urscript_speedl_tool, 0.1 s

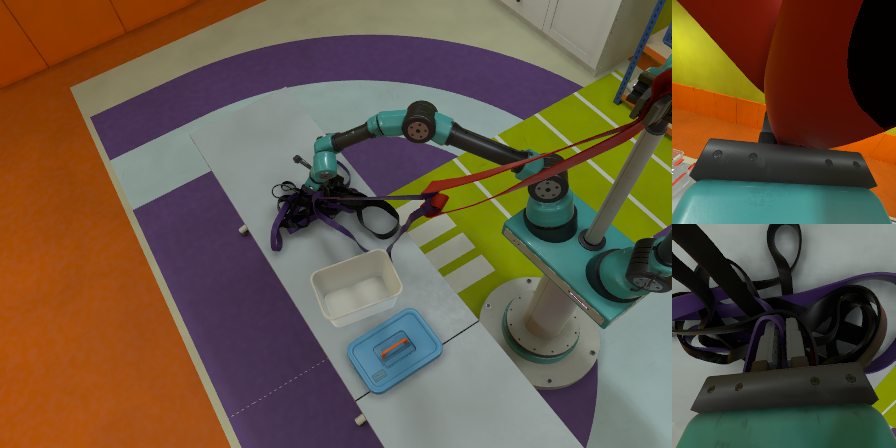R -273 1715 1270, -42 89 19, 43 1 90, 10. L 435 705 636, -69 -30 -66, -69 0 72, 12. Camera 1805, -8 84 54, 100 10 0

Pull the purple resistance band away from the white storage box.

speedl(in_tool([-0.015, -0.001, 0.038, -0.01, -0.05, 0.02]), a=5) # right
rq_move(254) # right
speedl(in_tool([-0.004, -0.049, -0.002, 0.12, 0.03, 0.02]), a=5) # left
rq_move(237) # left
